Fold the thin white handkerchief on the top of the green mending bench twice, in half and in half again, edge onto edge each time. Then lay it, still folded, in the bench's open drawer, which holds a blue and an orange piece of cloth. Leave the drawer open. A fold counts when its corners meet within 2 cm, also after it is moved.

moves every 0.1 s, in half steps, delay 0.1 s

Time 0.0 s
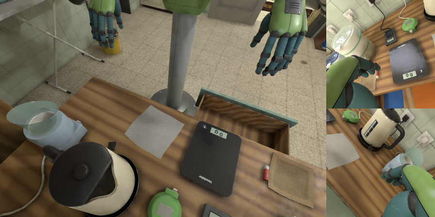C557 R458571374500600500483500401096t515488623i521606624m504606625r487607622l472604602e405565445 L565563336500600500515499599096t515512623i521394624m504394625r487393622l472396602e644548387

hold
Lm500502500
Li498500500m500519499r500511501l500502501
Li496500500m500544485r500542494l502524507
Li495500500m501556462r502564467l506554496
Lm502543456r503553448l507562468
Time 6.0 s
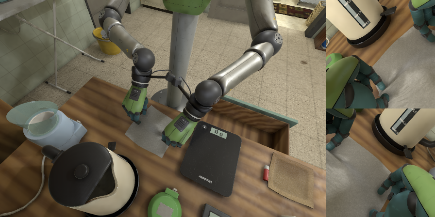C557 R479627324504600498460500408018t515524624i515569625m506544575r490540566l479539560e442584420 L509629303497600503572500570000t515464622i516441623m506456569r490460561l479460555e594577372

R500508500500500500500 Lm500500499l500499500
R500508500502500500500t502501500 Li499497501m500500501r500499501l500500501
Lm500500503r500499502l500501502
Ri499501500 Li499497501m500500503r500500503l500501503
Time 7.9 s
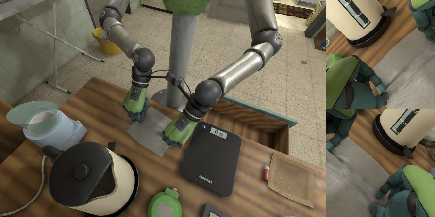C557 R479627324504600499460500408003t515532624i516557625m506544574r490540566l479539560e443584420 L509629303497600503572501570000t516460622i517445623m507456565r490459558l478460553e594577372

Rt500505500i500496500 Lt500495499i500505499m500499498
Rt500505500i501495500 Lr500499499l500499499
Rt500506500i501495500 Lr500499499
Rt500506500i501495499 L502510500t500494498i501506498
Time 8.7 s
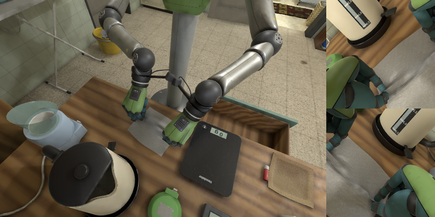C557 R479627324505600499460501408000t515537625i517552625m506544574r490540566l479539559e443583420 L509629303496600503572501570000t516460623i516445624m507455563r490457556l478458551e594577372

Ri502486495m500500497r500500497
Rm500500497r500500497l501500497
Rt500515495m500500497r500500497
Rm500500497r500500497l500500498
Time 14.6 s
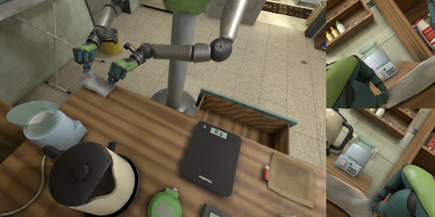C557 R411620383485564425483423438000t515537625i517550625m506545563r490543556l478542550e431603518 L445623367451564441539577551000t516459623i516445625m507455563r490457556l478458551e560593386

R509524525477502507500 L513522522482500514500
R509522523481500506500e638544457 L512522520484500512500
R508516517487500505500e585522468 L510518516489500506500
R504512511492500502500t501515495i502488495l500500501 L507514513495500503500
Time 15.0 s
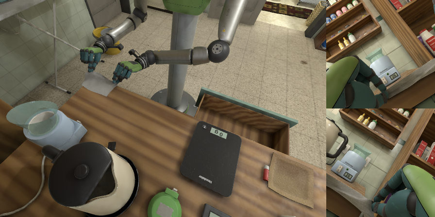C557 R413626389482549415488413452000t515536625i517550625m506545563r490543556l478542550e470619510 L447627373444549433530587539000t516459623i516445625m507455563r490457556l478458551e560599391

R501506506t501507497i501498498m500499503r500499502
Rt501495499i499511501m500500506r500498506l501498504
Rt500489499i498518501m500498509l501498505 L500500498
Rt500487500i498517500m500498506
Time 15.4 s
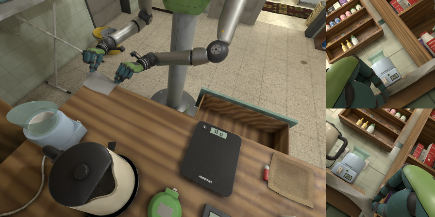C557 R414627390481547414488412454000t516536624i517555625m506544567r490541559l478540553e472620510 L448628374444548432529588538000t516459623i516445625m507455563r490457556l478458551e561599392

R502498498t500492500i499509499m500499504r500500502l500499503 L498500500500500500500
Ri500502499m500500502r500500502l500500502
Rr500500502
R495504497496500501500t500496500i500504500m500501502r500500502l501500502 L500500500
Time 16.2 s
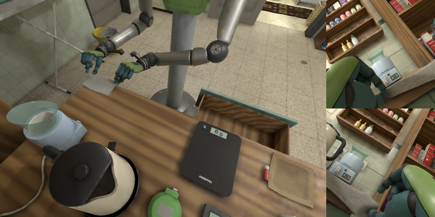C557 R411630387481542411489409459021t515522624i515572625m506544574r490541565l479539559e474622502 L448628374444548432529588538000t516459623i516445625m507455563r490457556l478458551e560599392

R490504473
R494502483
R498500492
hold
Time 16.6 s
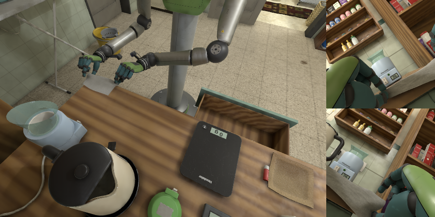C557 R409631382481540411489409461022t515522624i515573625m506544574r490540566l479539559e471622498 L448628374444548432529588538000t516459623i516445625m507455563r490457556l478458551e560599392

hold
Rt500501500
R500498500t500505500i500496500
R500496500
R500496500
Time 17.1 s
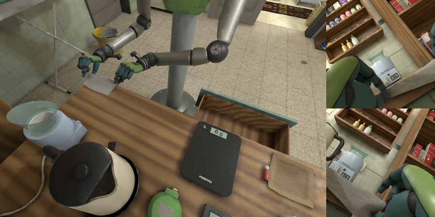C557 R409630382481540411489409461017t515525624i516570625m506544574r490540566l479539559e471622499 L448628374444548432529588538000t516459623i516445625m507455563r490457556l478458551e560599392

Rt500503500i500496500
R500498500t500503500
R500496500t500503500i500496500
R500496500t500503500i500496500
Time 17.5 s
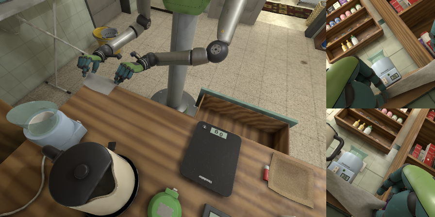C557 R409629382481540411489409461012t515528624i516566625m506544574r490540566l479539559e471622499 L448628374444548432529588538000t516459623i516445625m507455563r490457556l478458551e560599392

Rt500504500
R500498500i500496500
Rt500503500i500496500
Rt500504500i500496500
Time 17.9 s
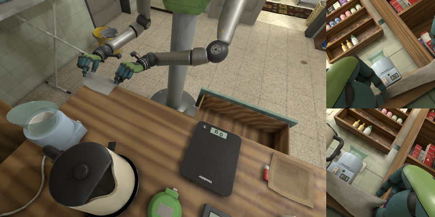C557 R409629382481540411489409461006t516532624i516562625m506544574r490540566l479539559e470622499 L448628374444548432529588538000t516459623i516445625m507455563r490457556l478458551e560599392

Ri500496500
Rt499504500i500496500
Rt499504500i500496500
Rt499504500i500495500
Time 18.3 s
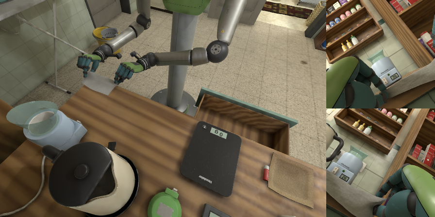C557 R409629382481540411489409461000t515536624i516557625m506544574r490540566l479539559e470622499 L448628374444548432529588538000t516459623i516445625m507455563r490457556l478458551e560599392

Rt500504500i501495500
Rt500504500i500495500
Rt500504500i501495499
Rt500505500i501494499
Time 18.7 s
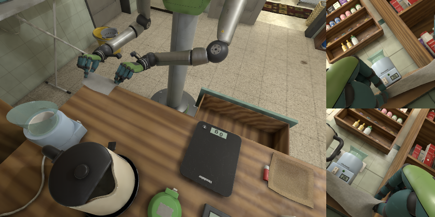C557 R409629382481540411489409461000t515539625i516554626m506544574r490540566l479539559e470622499 L448628374444548432529588538000t516459623i516445625m507455563r490457556l478458551e560599392

Rt500507499i501493498
Rt500507499i501494498
Rt501505498i501495498
Rt501510497i502490497m500500498r500500499l500500499
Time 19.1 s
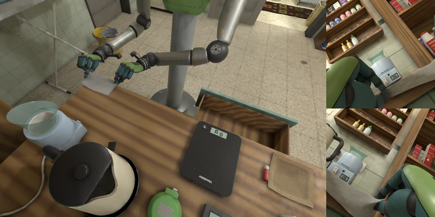C557 R409629382481540411489409461000t515540625i516554626m506544574r490540566l479539559e470622499 L448628374444548432529588538000t516459623i516445625m507455563r490457556l478458551e560599392

Rt501514495i502485495m500500497r500500497l501500497
Rt501514495
Ri502486495m500500497r500500497
Rm500500497r500500497l501500497
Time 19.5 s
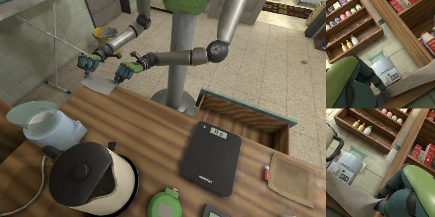C557 R409629382481540411489409461000t514540625i516552626m506544571r490540563l479539557e470622499 L448628374444548432529588538000t516459623i516445625m507455563r490457556l478458551e560599392

Rm500500497
Rt502515495m500500497r500500497
Rm500500497r500501497l500500498
Rm500500497l500500498
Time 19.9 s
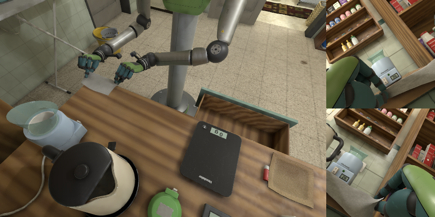C557 R409629382481540411489409461000t514540625i516552626m506544567r490540560l479539554e470622499 L448628374444548432529588538000t516459623i516445625m507455563r490457556l478458551e560599392

Rm500500497r500501497l500501498
Rm500500497
Rr500501498l500501499
R500498500502500502500m500501498l500501499
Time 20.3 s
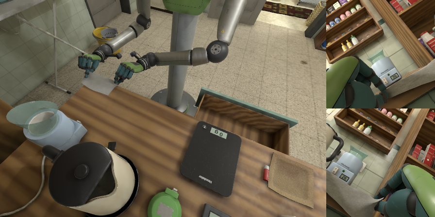C557 R409629382481540411489409461000t514540625i516552626m506544564r490541557l479540552e470622499 L448628374444548432529588538000t516459623i516445625m507455563r490457556l478458551e560599392

R502490500506502511500r499501499
R504482499508500521500r499501499l500501499
R508472498515500534500
R511464496519500541500r500501499
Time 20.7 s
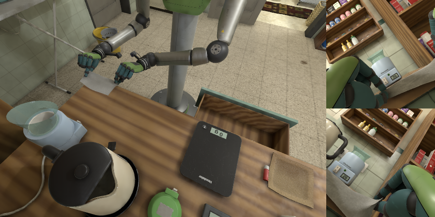C557 R409626382476543413499410456000t514540625i516552626m506545563r490542556l478541551e469621501 L448628374444548432529588538000t516459623i516445625m507455563r490457556l478458551e560599392

R513470495516500536500
R509480496510500527500
R505488497505500515500
R502496500
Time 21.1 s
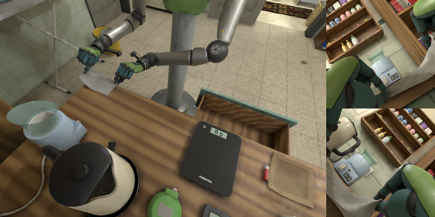C557 R411620381464545418521418447000t513540625i516552626m506545563r490543556l478541551e461619508 L448628374444548432529588538000t516459623i516445625m507455563r490457556l478458551e560599392

hold
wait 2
Lt500498499i501504498m500500502r500501502l500501501
Lt500506501i500496500m499501507r500501503l501503503
Lt500512502i499491501r500502508l501502505
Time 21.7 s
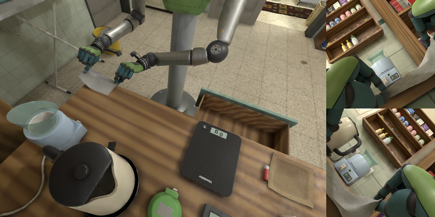C557 R411620381464545418521418447000t513540625i516552626m506545563r490543556l478541551e460619508 L448628374444548432529588538000t516460623i516444624m507456565r490458558l478459552e560599392

Lt499513502i498489501m499501509r500501505
Lt500509501i499493501l500500503
Lr500500502
Lt500501500l500500502
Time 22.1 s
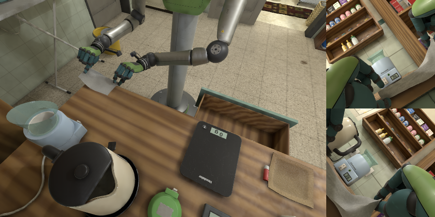C557 R411620381464545418521418447000t513540625i516552626m506545563r490543556l478541551e460619508 L448628374444548432529588538011t515472624i515435625m506457574r490459563l478460557e560599392

L502500500t500501500i500498500m500500501r500500502
L513504495t500503500i500497500r500500502l500500502
L525506491
L540502487t500502500e533494483
R502498500501502504500 L552494485l501500501e548488474
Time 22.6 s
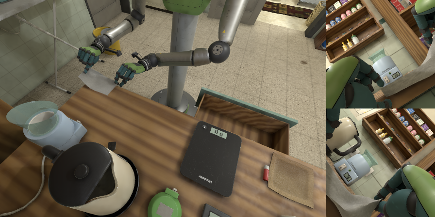C557 R411620381464545418521418447000t513540625i516552626m506545563r490543556l478541551e460619508 L452629372444548432529588538015t515475624i516432626m506457575r490459566l478460559e565599390

R509490496507506515500 L557476480503504495500
R519482492512510528500 L557460478508506490500
R524478489516508537500 L541460479512510487500
R530476486517504541500 L525468484515514483500
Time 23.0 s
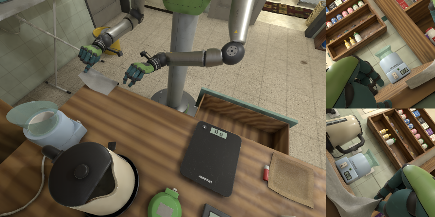C557 R414618380454543423530425440000t513540625i516552626m506545563r490543556l478541551e453616512 L464623368444553436534585541016t515475624i516432626m506457575r490459566l479460559e579593382

R530478486517502541500 L515472485517516482500e538448459
R539480482518502547500e354422488 L519466482520520477500e541432452
R548484478525504560500e380432456 L525456474525524472500e548408447
R556492476529504570500e417456436 L525454474525524472500
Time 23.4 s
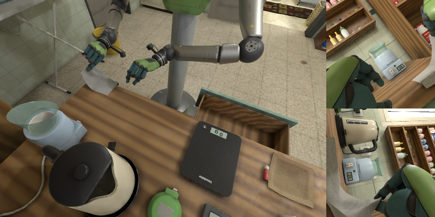C557 R421612376438534429551449431000t513540625i516552626m506545563r490543556l478541551e423601509 L468617365447570452553572545016t515475624i516432626m506457575r490459566l479460559e589578372

R560502475530504573500e452480426 L518462480520518477500
R560510473528502574500 L512476489512512487500
R558518474531500577500 L505488495507506494500
R550528477531498577500
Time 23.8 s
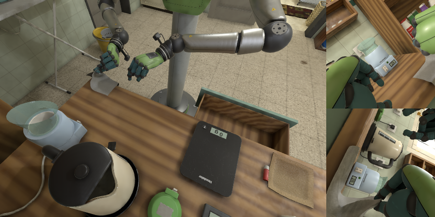C557 R433612371423509436564499423000t512541625i517552626m506545563r490543556l478541551e418600493 L472611361452582468568558546016t515475624i516432626m506457575r490459566l479460559e593565366

R541536481528498576500 L500502500
R530538486527496570500
R519536492525496560500
R509530496518496547500
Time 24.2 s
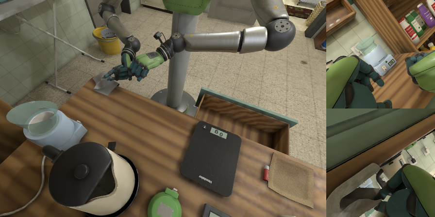C557 R441619367427481434552548429000t511541625i517552626m506545563r490543556l478541551e420603484 L472611361453582468568557546016t515475624i516432626m506457575r490459566l479460559e593565366

R504522499513498534500
R502514500508498521500
hold
R500500500502500502500
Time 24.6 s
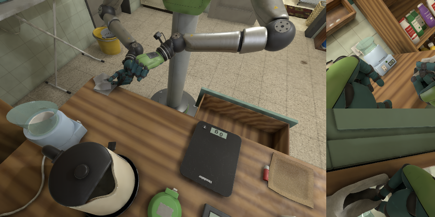C557 R442622366434471431540564435000t510541625i517552626m506545563r490543556l478541551e421603483 L472611361453582468568557546016t515475624i516432626m506457575r490459566l479460559e593565366

hold
hold
hold
Rt505512496i502489496m500500501r500500501l500500501
R500496500t505503498i501497498m500499505r500498503l501498502
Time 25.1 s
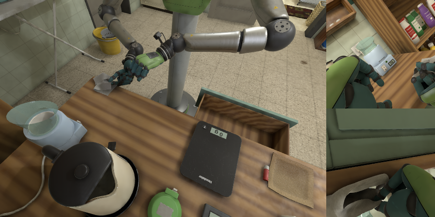C557 R442622366434472431540565435000t511541625i517552626m506545563r490543556l478541551e420603483 L472611361453582468568557546016t515475624i516432626m506457575r490459566l479460559e593565366

Rt505494499i499508500m500499509r500498506l501498505
R498496500t504491500i498510500m500500508r500498509l501498508
R498494500t504491501i498510500m500500506
R502494500t501494501m500500502
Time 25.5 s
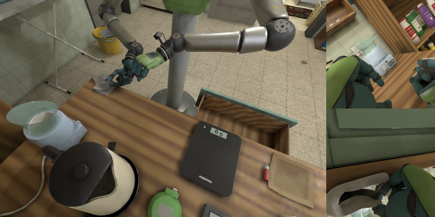C557 R442621367434472431540565435003t515534624i516559625m506544572r490540564l479539558e420603483 L472611362453582468568557546016t515475624i516432626m506457575r490459566l479460559e593565366

R515496493t501498500i500503500m500500502e503502487
R527498492i500501500m500499501
R535498509t500501500
R536496535498500498500i500499500
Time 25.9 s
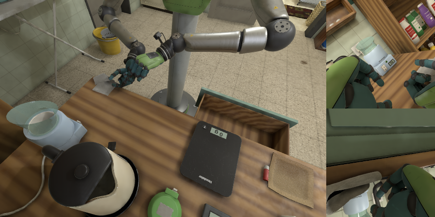C557 R447621366434472431540565435006t515532624i516562625m506544574r490540566l479539559e422604481 L472611361453582468568557546016t515475624i516432626m506457575r490459566l479460559e593565366

R528494557493502487500
R508494568488506470500
R484494571479510447500
R461492567471512429500e479474576
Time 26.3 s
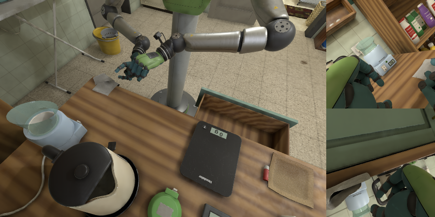C557 R449620381426482436550548428004t515533625i516561625m506543574r490540566l479539559e422604493 L472611361453582468568557546016t515475624i516432626m506457575r490459566l479460559e593565366

R452490565467512421500e471462578
R448490564467514419500e473454577
R445488559466514417500e472448571
R439484552468514417500e465434565 L498502502498500500500t500502500i499497500
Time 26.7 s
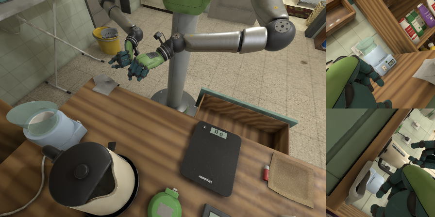C557 R437618395419516444556493417004t515533625i516561625m506543574r490540566l479539559e415593510 L472611362453582468568557546016t515475624i516432626m506457575r490459566l479460559e593565366

R433480539476510417500e449412550 L492510512495496505500t500505500i499495500
R426476528482504414500 L484520522490494510500
R428474517487502419500 L476528532485492515500i500497500
R429474513488500425500 L474534540484492520500
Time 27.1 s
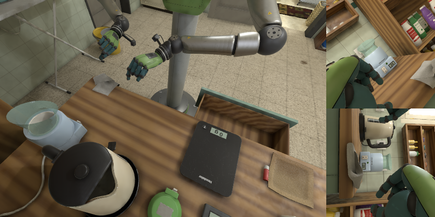C557 R423615402439554442535452419004t515533625i516561625m506543574r490540566l479539559e403569518 L469615366448576461561565545022t515479624i515427626m506457575r490459566l479460559e590575370

R435478510488500435500 L474534540484492520500e467570538
R442482508492502442500 L477530536485492517500
R450484506493502448500 L480526531487492517500
R454484504492500451500e471368420 L480526529487492517500
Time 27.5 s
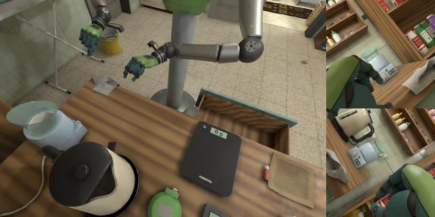C557 R411611403468571437509437423004t515533625i516561625m506543574r490540566l479539559e393539511 L463620374441563450549578540023t515480624i515427626m506457575r490459566l479460559e583589378

R456484503492500453500e488406445 L470534531484490520500
R455484508493502457500 L456544536478486523500
R473492506496502472500 L446544526475484526500e412552566
R492498502 L441540510476484523500e403536565
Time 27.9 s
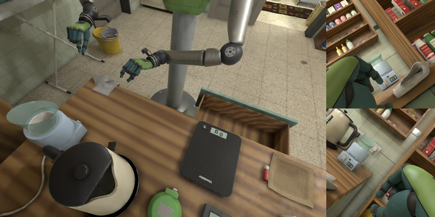C557 R404608404490574434490433426004t515533625i516561625m506543574r490540566l479539559e391524503 L454628380437543436530590531023t515480624i515427626m506457575r490459566l479460559e569600391

R498500500 L448526488485490515500
L462512473
L477504468
L484500475
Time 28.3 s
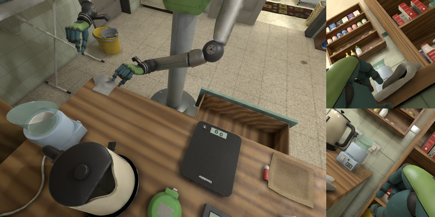C557 R404608404490575434490433426004t515533625i516561625m506543574r490540566l479539559e391523503 L445631375437534430523594526023t515480624i515427626m506457575r490459566l479460559e557602397

L491500486e497502505
hold
hold
hold
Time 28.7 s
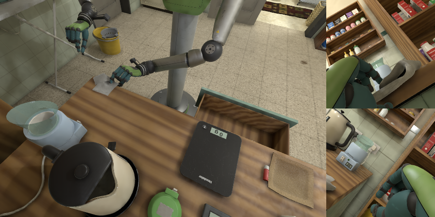C557 R404608404490575434490433426004t515533625i516561625m506543574r490540566l479539559e391523503 L444631374437535430523594526023t515480624i515427626m506457575r490459566l479460559e556602397

R505502487510500498500
R513504473524500497500
R518502457538500494500e498470460
R521502446545500492500e502428403
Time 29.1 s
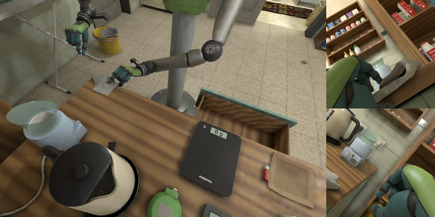C557 R406609399492584447488446416004t515533625i516561625m506543574r490540566l479539559e391521499 L444631374437535430523594526023t515480624i515427626m506457575r490459566l479460559e557602397

R528504441552500493500
R528506439552500493500
R524506450542500493500
R515504466528502496500
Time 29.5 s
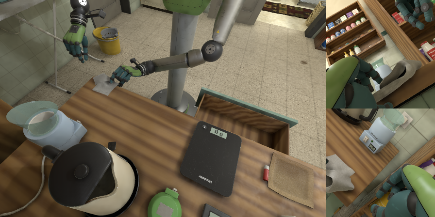C557 R412611387497598480486480403004t515533625i516561625m506543574r490540566l479539559e399500467 L444631373437535430523594526023t515480624i515427626m506457575r490459566l479460559e557602397

R507500484514502499500
hold
R498500500500500500500
hold
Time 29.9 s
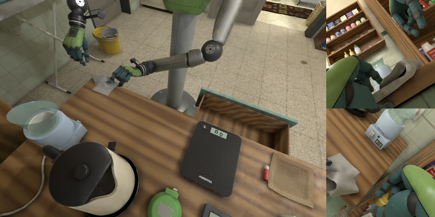C557 R413611386498599486486486402004t515533625i516561625m506543574r490540566l479539559e403496460 L444631374437535430523594526023t515480624i515427626m506457575r490459566l479460559e557602397

L502500502
L508496517
L519494531
L540486526505502495500
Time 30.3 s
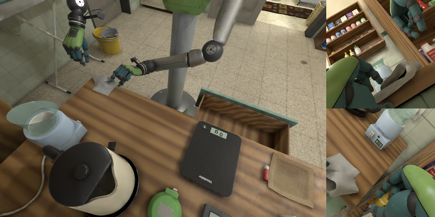C557 R413611386498599486486486402004t515533625i516561625m506543574r490540566l479539559e403496460 L446630377437535430523594526023t515480624i515427626m506457575r490459566l479460559e559603397

L561478510510506488500
L573472487513510485500e594474443
L576470472517512484500e597458439
L575468466519512482500e599450444
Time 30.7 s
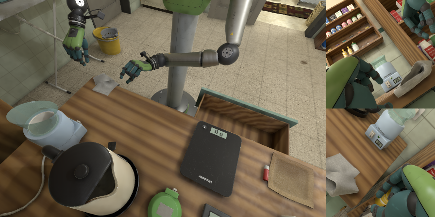C557 R413611386498599486486486402004t515533625i516561625m506543574r490540566l479539559e402496460 L461626376438548438535588533023t515480624i515427626m506457575r490459566l479460559e578598387

L575468466517512482500e594446454
L562474473514510487500e577452465
L541484481511506492500e551464479
R498500500 L520492490505502495500
